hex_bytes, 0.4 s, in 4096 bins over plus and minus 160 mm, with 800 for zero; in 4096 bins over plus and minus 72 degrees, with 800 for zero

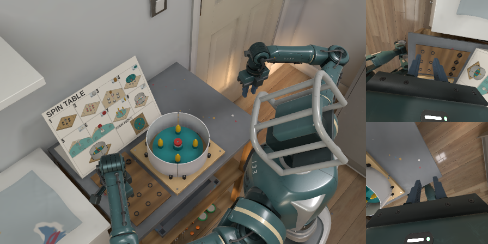R 285 1115 1000, -1 100 0, 89 1 46, 31. L -179 1115 536, 0 100 0, -65 0 76, 31. Base. Camera 1282, 2 80 60, 100 -2 0

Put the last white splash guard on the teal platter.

80181B8047FB7F67FFB88800800800800800800B79800800800
